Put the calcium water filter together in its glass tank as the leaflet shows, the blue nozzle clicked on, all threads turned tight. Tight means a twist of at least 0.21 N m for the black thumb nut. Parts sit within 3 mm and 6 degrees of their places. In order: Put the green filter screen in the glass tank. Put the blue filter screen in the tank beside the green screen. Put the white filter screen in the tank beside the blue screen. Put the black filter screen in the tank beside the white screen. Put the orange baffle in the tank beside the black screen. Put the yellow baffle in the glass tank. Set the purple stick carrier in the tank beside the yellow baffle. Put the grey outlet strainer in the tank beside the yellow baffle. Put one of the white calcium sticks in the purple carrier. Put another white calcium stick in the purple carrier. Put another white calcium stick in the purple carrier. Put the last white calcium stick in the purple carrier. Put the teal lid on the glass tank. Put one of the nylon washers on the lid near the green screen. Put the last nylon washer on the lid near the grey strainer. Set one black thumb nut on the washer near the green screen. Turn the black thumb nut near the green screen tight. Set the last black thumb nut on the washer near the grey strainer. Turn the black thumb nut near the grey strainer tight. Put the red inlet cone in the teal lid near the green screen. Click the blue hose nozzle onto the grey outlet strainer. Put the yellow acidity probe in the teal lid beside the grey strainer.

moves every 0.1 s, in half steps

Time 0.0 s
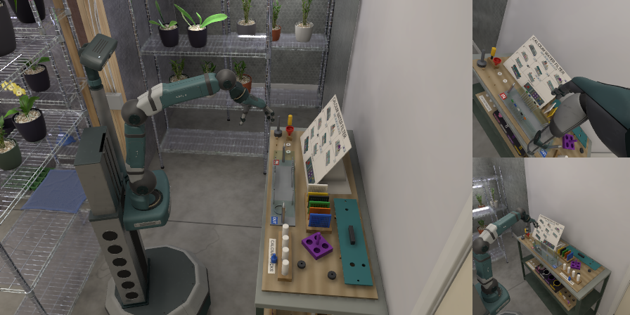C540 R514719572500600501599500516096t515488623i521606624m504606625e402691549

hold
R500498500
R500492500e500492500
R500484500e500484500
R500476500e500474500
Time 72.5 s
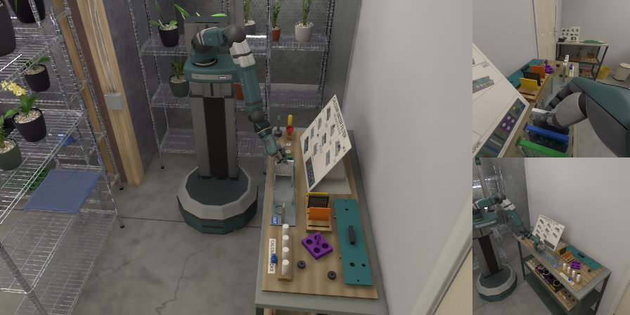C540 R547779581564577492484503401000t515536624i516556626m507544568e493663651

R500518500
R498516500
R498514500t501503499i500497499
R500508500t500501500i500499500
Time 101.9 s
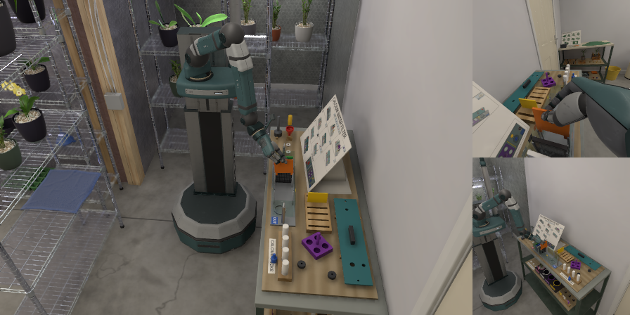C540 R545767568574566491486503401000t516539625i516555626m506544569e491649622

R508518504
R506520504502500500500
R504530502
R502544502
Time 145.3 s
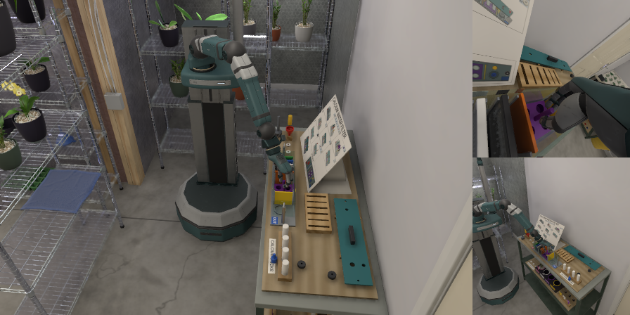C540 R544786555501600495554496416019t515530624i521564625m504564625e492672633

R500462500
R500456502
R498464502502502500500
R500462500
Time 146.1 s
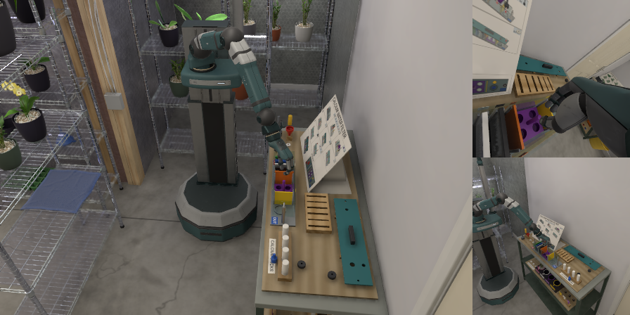C540 R544770560501600496554496416020t515530624i521565625m504565625e491658638

R512492598500490500500
R512498610502488500500
R513500614502486500500
R513500614502486500500
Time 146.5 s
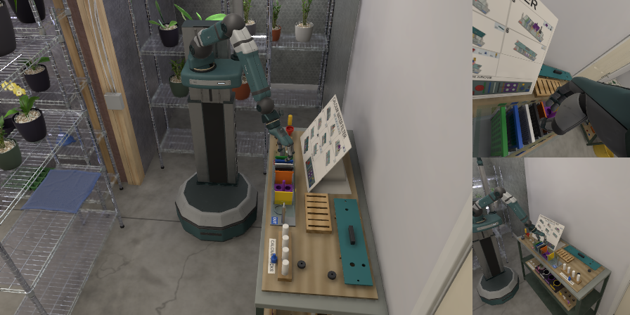C540 R546769581502600496561495421027t515526624i521568625m504568625e492647647

R513500614502484500500
R513498614502484500500
R513498616502484500500
R513500616502482500500
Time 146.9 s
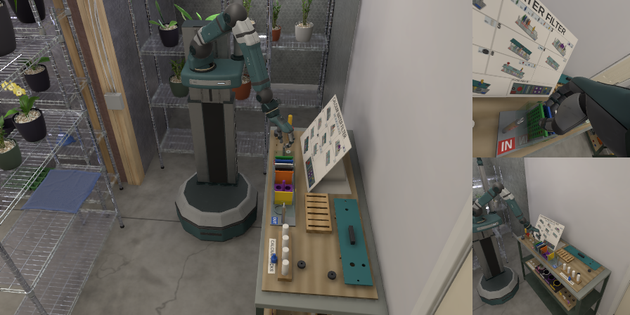C540 R548768605502600496570496428027t515526624i521568625m504568625e495640656

R515500616502480500500
R515500616502480500500
R515498616502480500500
R513500616502478500500
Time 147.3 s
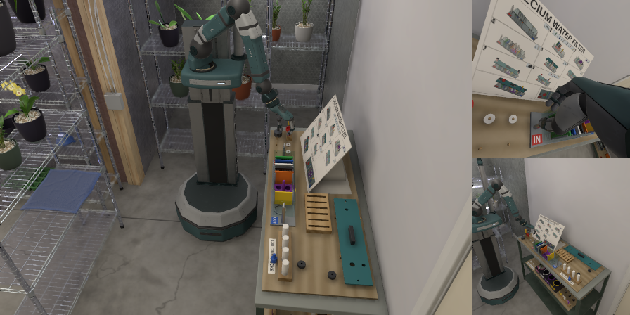C540 R551768629503600497579496439027t515526624i521568625m504568625e498635665

R515498616502476500500
R515500616502476500500
R515500616502476500500
R513500618502474500500
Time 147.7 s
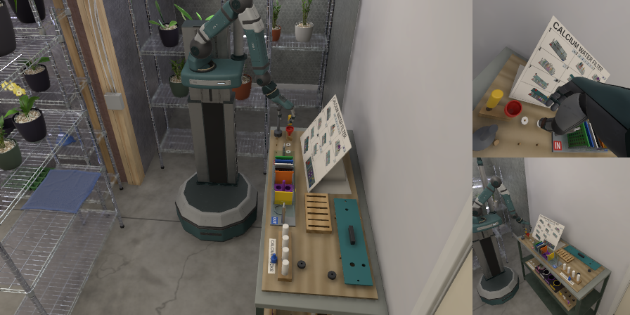C540 R553768652503600498588496454027t515526624i521568625m504568625e501633676

R513500618502472500500
R515498618502472500500
R515498618502472500500
R513498618502470500500
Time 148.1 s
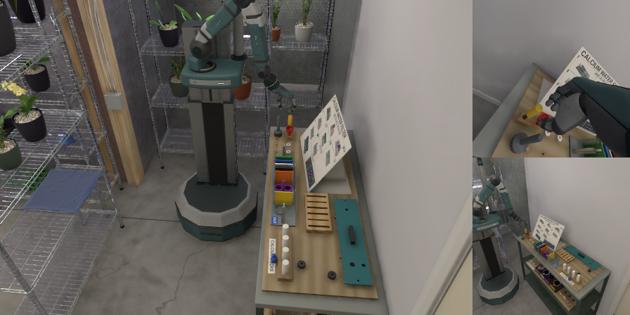C540 R556768676503600499596497472027t515526624i521568625m504568625e504631687

R513500618502470500500
R513500618502470500500
R513500616502470500500
R512498598502476500500
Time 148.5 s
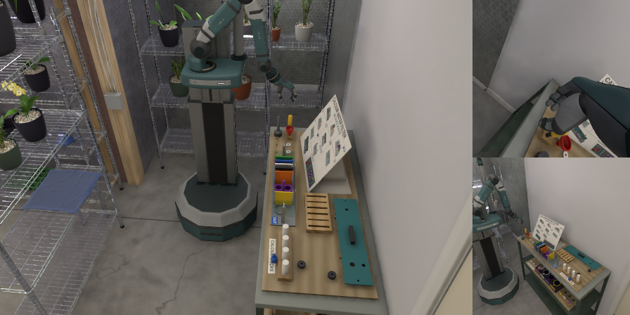C540 R558768696503600499600497491027t515526624i521568625m504568625e506631699

R508500574502482500500
R505500542502490500500
R502500518
hold
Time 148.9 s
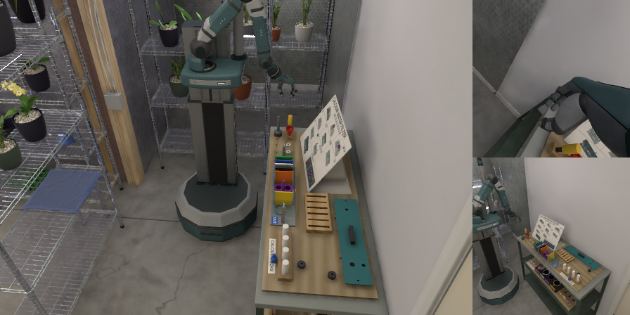C540 R559768709503600500600497502027t515526624i521568625m504568625e506631704

hold
hold
B506500500
B515500500
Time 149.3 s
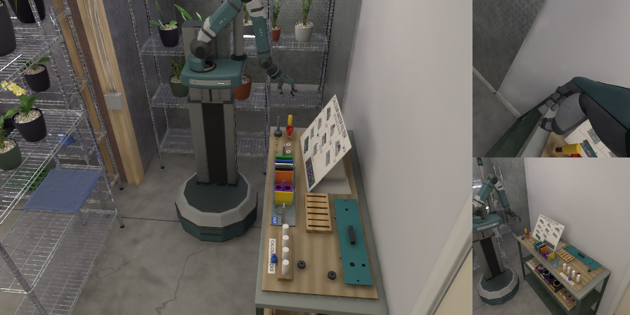C540 R559768709503600500600497501027t515526624i521568625m504568625e506631704

B527500500
B538500500
B548500500
B555500500
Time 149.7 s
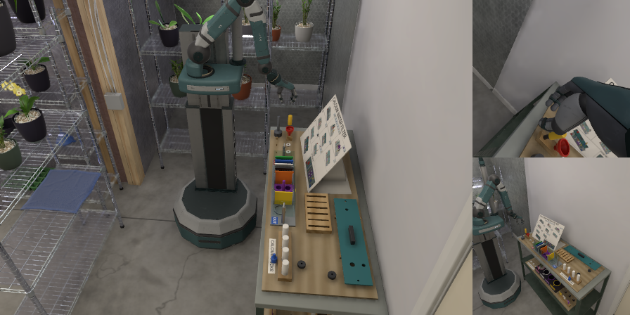C540 R558768691503600500600497501027t515526624i521568625m504568625e505631689

B561500500
B566500501
B569500501
B569500500
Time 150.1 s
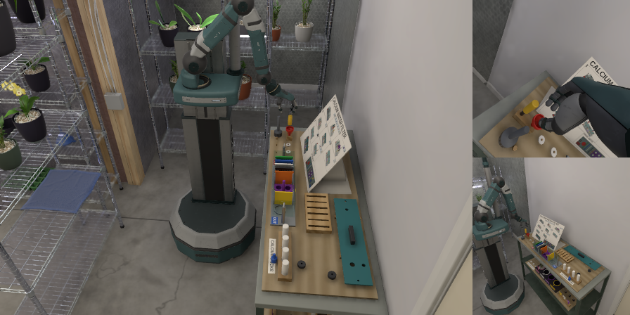C540 R555768663503600500600497502027t515526624i521568625m504568625e502631662

B568500500
B565500500
B560500500
B553500500
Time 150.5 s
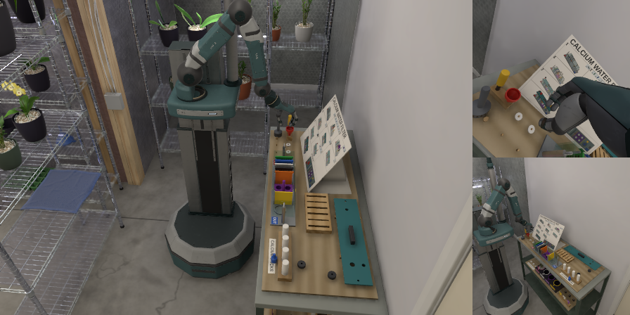C540 R553768640503600501600497502027t515526624i521568625m504568625e500631635

B545500500
B535500500
B525500500
B514500500
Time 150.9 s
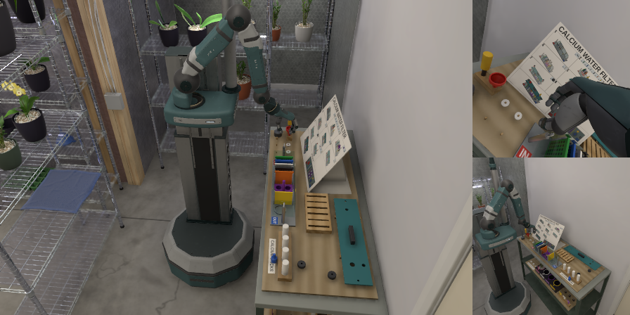C540 R551768624503600501600497502027t515526624i521568625m504568625e498631620

B504500504
B500500516
B499500532
R500500500 B500500548
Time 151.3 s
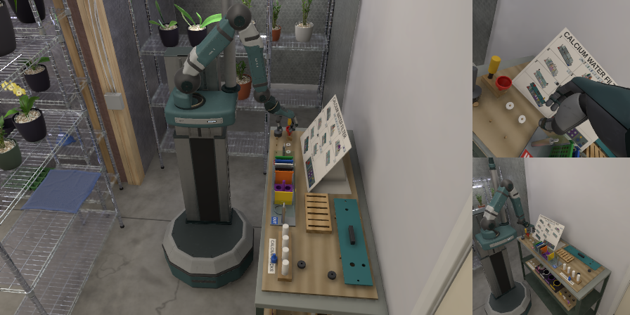C540 R551768630503600501600497508027t515526624i521568625m504568625e498631621

R500500500 B500500561
B500500569
B500500572
B500500570
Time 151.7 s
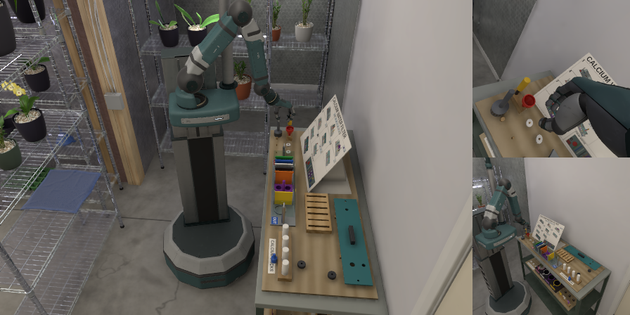C540 R550768649503600501597497525027t515526624i521568625m504568625e500631632

B500500564
B500500553
B500500539
B500500522
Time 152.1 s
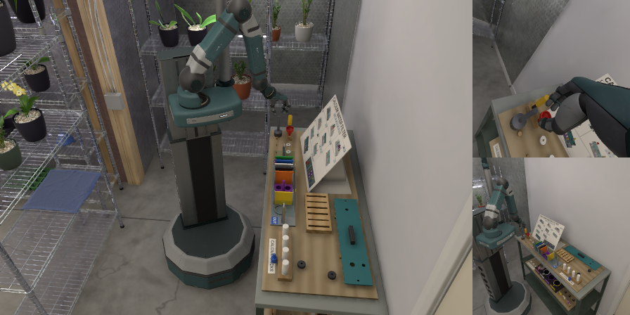C540 R546768667502600501591497541027t515526624i521568625m504568625e499631641

hold
R500500498
hold
hold
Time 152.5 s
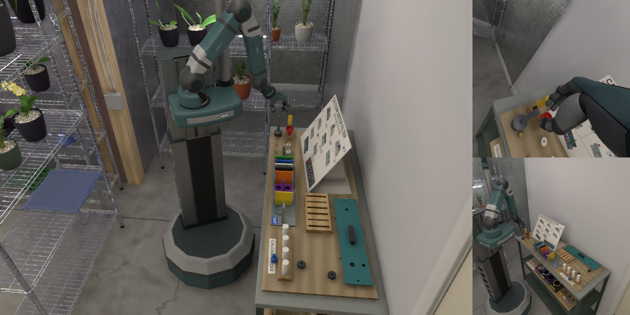C540 R546768667502600501591497541027t515526624i521568625m504568625e499631641

hold
hold
hold
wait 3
R502512508500498500500
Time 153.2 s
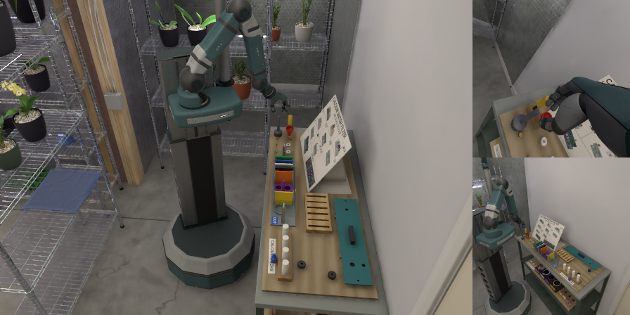C540 R546768667502600502591497541027t515526624i521568625m504568625e499631641

R502524518500496500500
R502530518500496500500
R502528512
R500530504
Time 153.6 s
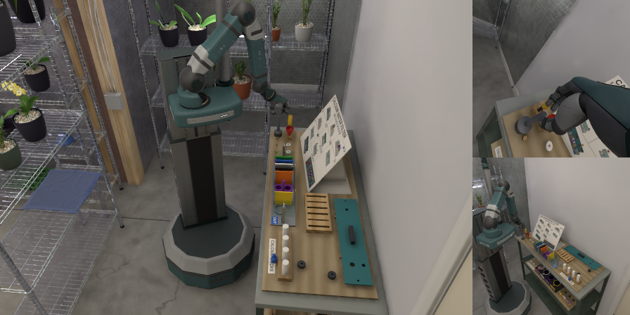C540 R546773670502600501590497543027t515526624i521568625m504568625e503636645

R500532502
R500528502
R500520500
R498510500
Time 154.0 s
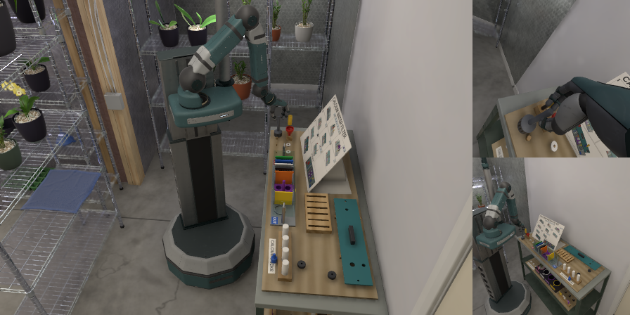C540 R546779670502600502590497543027t515526624i521568625m504568625e507641647

R498504498
hold
R500500500t500505500i500496500m500495500
hold
Rt500505500m500495500
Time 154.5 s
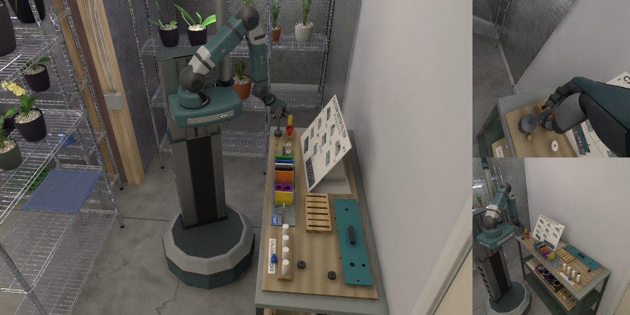C540 R546780670502600502590497543021t515529624i521565625m504565625e507641647

Rt500504500i500496500m500495500
Rt500504500i500496500m500495500
Rm500495500
Rt500504500i500496500m500495500
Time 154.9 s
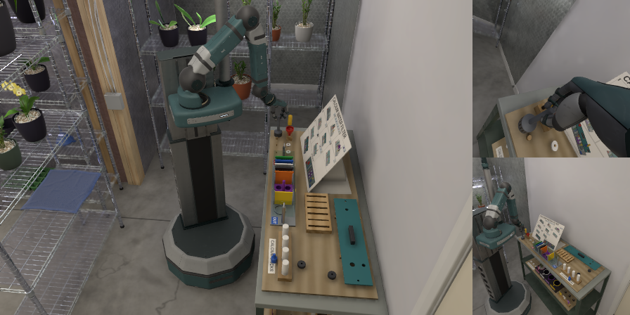C540 R546780670502600502590497543011t515534624i521561625m504559625e507641647

Rt500504500i500496500m500495500
Rt500502500i500496500m500495500
Ri499500500m500499499
Rt500506498i499498499m500499499
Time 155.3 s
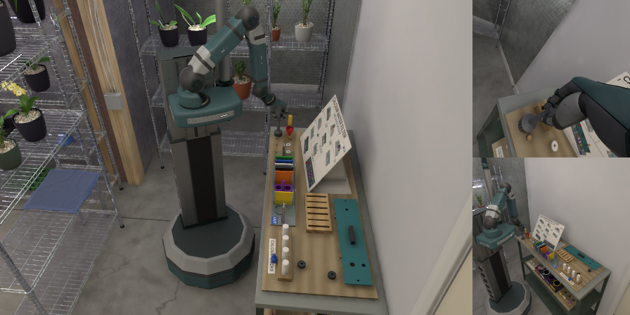C540 R546780670502600502590497543008t515534625i521558626m504556626e507641647

Rt501510497i499496498m500498498
Rt501511496i500494498m500497498
Rm500496498
Ri500493498
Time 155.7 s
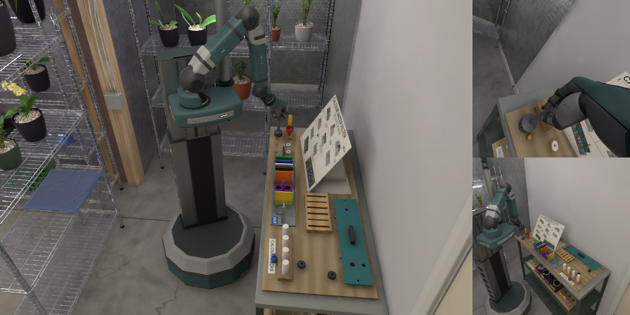C540 R546780670502600502590497543006t516536624i521559625m504556625e507641647

Rt500506498i500495498m500497499
hold
R500498500
R500484500i499496499
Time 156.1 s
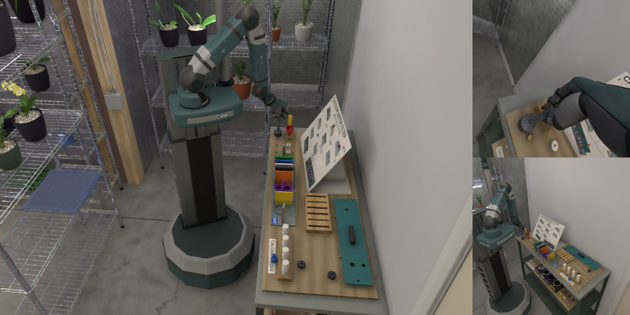C540 R546780670502600502590497543006t516536624i522559625m504556625e507641647

R498472500
R498466500
R500464500
R500450500
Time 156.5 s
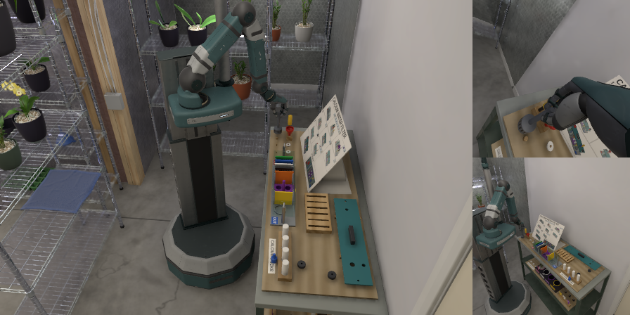C540 R546773670502600502590497543006t516536624i521559625m504556625e503636645

R500432500
R498410498
R500398490500502500500
R501410462500508500500t499507498i500494498
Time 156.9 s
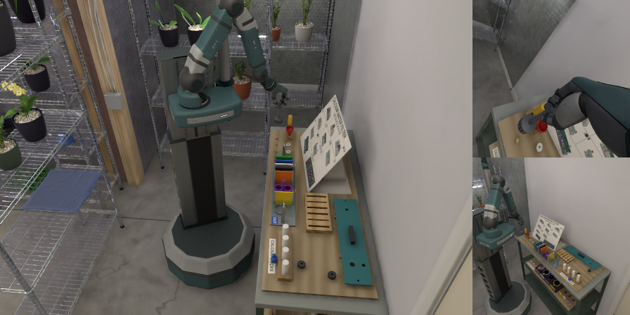C540 R546756669503600502591497542006t516536624i521559625m504556625e489623638

R502432430500516500500t499508498m500497499
R502462404500524502500t500509498i500493498m500496499
R504484392500528502500t500510497
R507494384500530500500
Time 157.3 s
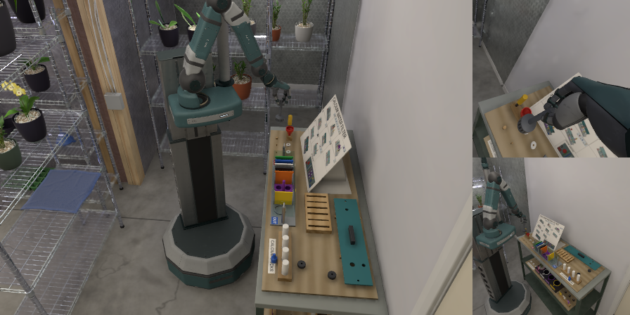C540 R547746652502600502596497528005t515536624i521558625m504556626e480617628

R505498382498530500500m501496498
R505496380498532500500
R503496380500532500500
R503498378498534500500
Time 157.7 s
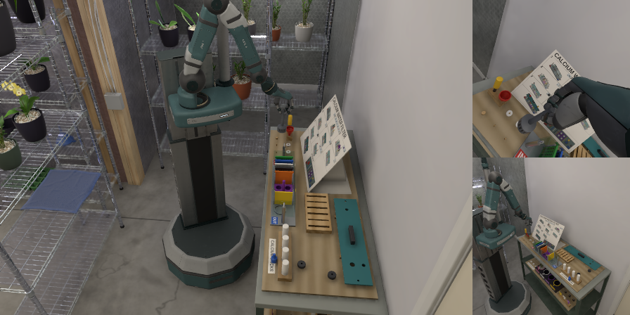C540 R547745632503600501600497509005t515536624i522558625m504556626e477615620

R501498378498534500500
R499496378498532500500
R497496378498532500500
R495496378498534500500
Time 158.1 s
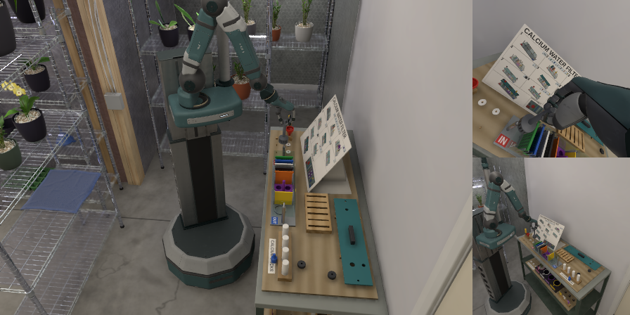C540 R547745606503600500598497483005t515536624i522558625m504556626e476615613

R491496378498534500500
R489498378498532500500
R487498378498530500500
R487496378498530500500
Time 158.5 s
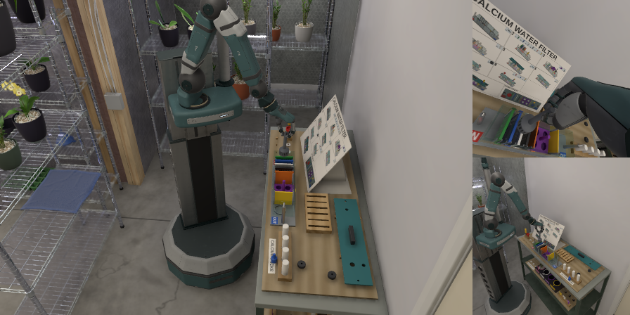C540 R546744585503600500593497463005t515536624i522558625m504556626e476615606

R485496378498530500500
R481496380498530500500
R481496380498528500500
R481496380498526500500
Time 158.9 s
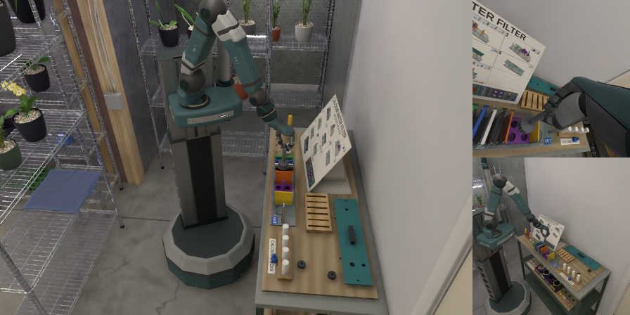C540 R543743562503600499583497445005t515536624i522558625m504556626e476617599

R481500382498526500500
R481514386498524500500
R482528396498520500500
R486544430498512500500
